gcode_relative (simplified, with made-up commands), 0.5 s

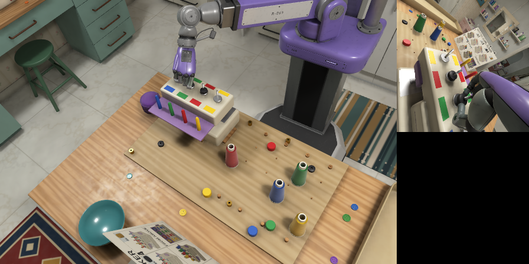R 549 -269 215, 9 -15 -98, 84 53 0, 4, tips 17 30 104, 18 66 105, 7 33 77, -9 30 71, -18 31 63. Base. Camera 1132 288 1037, -42 -40 -81, -56 82 -11

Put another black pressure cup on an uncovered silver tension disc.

G91 G1 X0.5 Y0.1 Z-3.1 A0.2 B0.1 C-0.1 S5.5
M100 (thumb) 0.0 -3.3 0.9
M100 (index) -0.5 3.3 0.2
M100 (ring) -0.7 0.1 1.0
M100 (little) -1.6 -0.6 0.6
